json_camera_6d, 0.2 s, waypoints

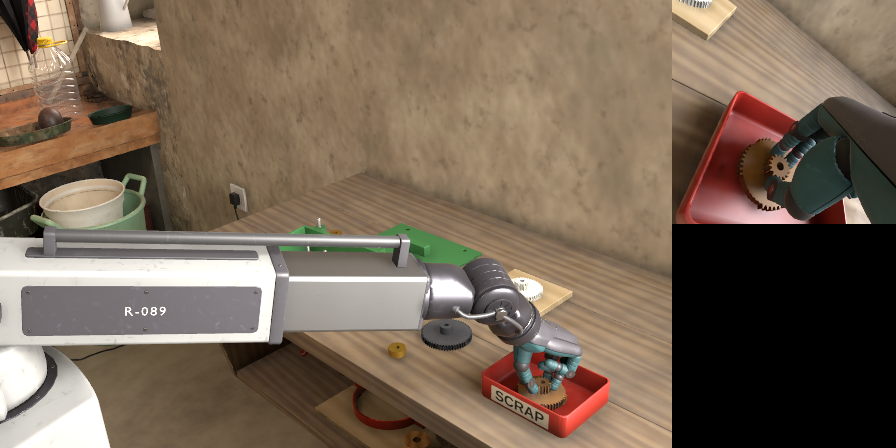R 307 236 1138, 8 90 42, 89 -25 37, 17, tips 15 31 121, 24 64 123, 6 62 123, -8 28 64, -17 31 56. Base. Camera 743, -7 -90 -42
{"arm": {"position": [0.307, 0.236, 1.138], "rotation": [-0.441, -0.349, 0.827, 0.894, -0.250, 0.371], "gripper": 0.017, "thumb": [0.015, 0.031, 0.121], "index": [0.024, 0.064, 0.123], "middle": [0.006, 0.062, 0.123], "ring": [-0.008, 0.028, 0.064], "little": [-0.017, 0.031, 0.056]}, "base": [0.000, 0.000, 0.000]}

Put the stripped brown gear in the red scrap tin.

{"arm": {"position": [0.307, 0.231, 1.136], "rotation": [-0.448, -0.348, 0.823, 0.890, -0.253, 0.378], "gripper": 0.019, "thumb": [0.015, 0.029, 0.121], "index": [0.024, 0.066, 0.123], "middle": [0.006, 0.064, 0.123], "ring": [-0.008, 0.028, 0.064], "little": [-0.016, 0.030, 0.058]}, "base": [0.000, 0.000, 0.000]}
